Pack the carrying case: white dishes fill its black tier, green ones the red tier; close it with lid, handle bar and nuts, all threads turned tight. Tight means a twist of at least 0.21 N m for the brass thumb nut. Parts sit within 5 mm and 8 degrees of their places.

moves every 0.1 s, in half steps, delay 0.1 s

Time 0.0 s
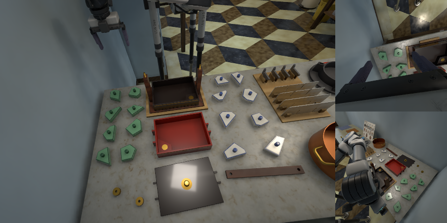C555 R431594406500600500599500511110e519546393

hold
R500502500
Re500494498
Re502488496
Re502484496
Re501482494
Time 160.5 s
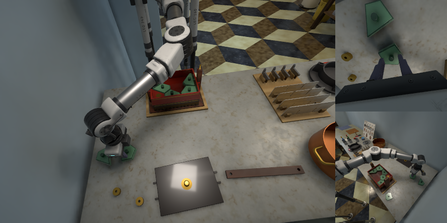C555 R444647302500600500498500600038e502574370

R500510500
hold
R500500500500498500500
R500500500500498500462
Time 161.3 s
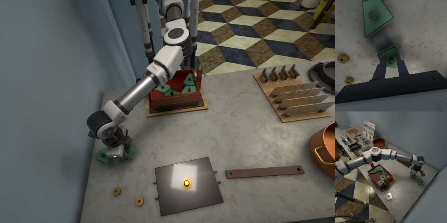C555 R444649302500600500497500600021e502575370

hold
hold
hold
R500474500
R500446500500502500500
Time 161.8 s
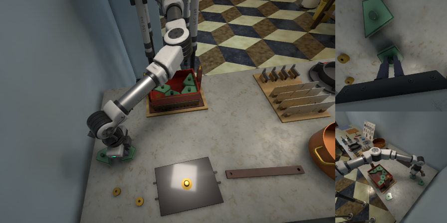C555 R444649302500600500497500600014e502575370

R502414504500510500500
R507398511500522498500
R519390524500534498500
R533396540500546500500
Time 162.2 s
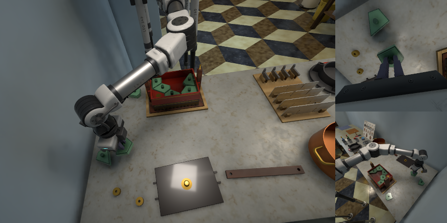C555 R445630304500600499508501600014e505566370

R552420564500556500500
R568452583502564500500
R576480596502570498500
R574494602502572498500e609498550
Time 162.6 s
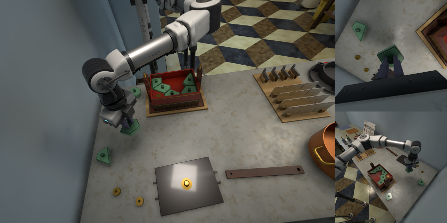C555 R455616315500600499543501590014e523556375

R571500606502574500500e605508556
R567502609502574500500
R561500612502572500500
R556502614502570498500
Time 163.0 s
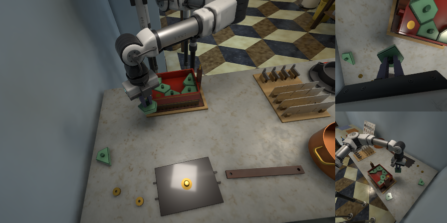C555 R471615340500600499587501550014e546556387

R550502615502568498500
R544502618502562500500
R538502616502552500500
R533502611502542500500
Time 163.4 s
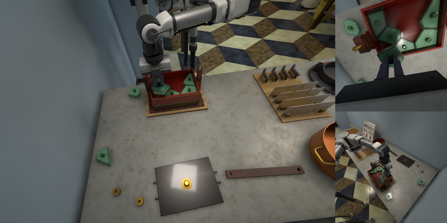C555 R482615365500600499600500505014e562557402

R527506595502528500500
R521508578502514500500
R515514559
R511516541
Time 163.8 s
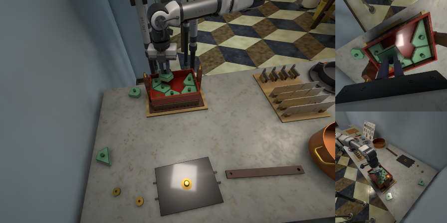C555 R487617384500600499599500487014e571558415

R505512522
hold
hold
hold
hold
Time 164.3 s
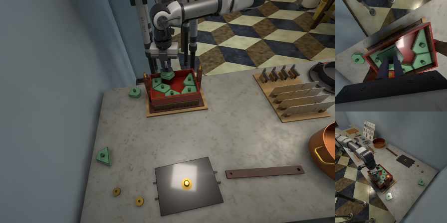C555 R488619388500600500599500488014e573559418

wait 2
R502506500
R504514500500502500500
R504522500
R502528502
R500532502
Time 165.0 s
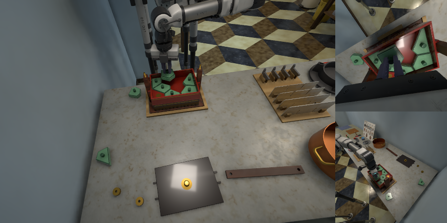C555 R488621388500600500599500487014e573561418

R498536502
R498534502
R500528500
R500520500
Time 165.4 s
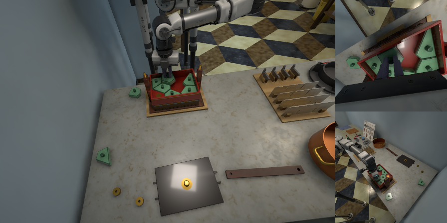C555 R488629388500600500599500487014e573564418

R500516500
hold
hold
hold
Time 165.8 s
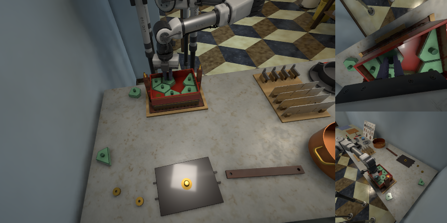C555 R488632388500600500599500487014e573566418

R500502500500500500510
R500502500500500500507
hold
hold
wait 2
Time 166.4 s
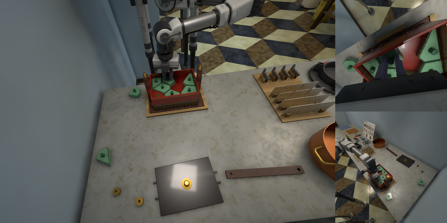C555 R488633388500600500599500487021e573566418

hold
hold
R500474500
R494448503
R467444514500502500500e480478470
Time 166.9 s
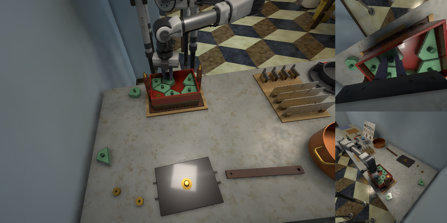C555 R488629388500600500599500487021e573565418

R433458526500504500508
R401476530500506500500
R384492526502508500515
R378500506502510500500
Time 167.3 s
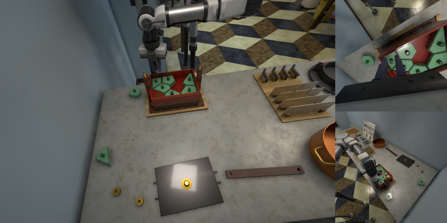C555 R476621392500600499599500484021e565560405

R378504488500508502517
R388516473500508502500
R407534467500506502500
R438552471500504502500
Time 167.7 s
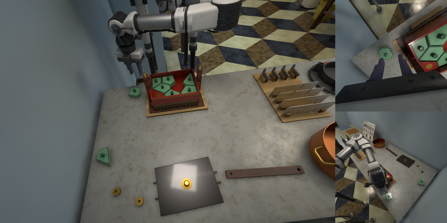C555 R448623390501600500597499477039e540559383

R468564484
R489560493
R498546496498502500500e496530496
R500526498
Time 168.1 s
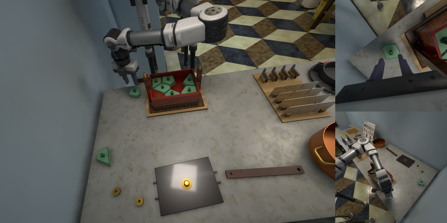C555 R441636387500600500597500476039e530565378

R500510500
hold
hold
hold
hold
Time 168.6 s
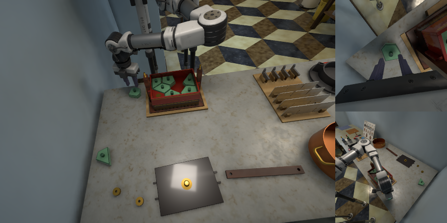C555 R441638387500600500597500475039e530567377

hold
R498520500
R498542500
R498546500
R498538500
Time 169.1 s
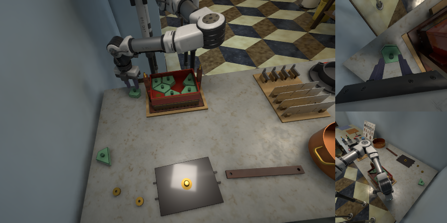C555 R441644387501600500597499475039e530569377

R500528500
R500518500
R500510500
hold
